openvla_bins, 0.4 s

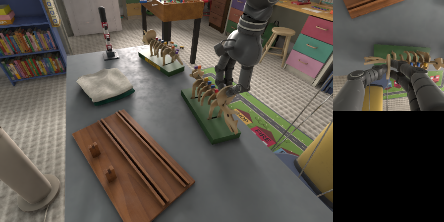R 191 -68 556, -3 69 73, -30 -70 65, 0, tips 0 -12 176, 15 10 177, -15 10 178. Camera 500, 2 -74 -67

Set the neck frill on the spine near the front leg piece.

128 132 132 128 128 127 0 128 128 128 128 128 128 128 128 128
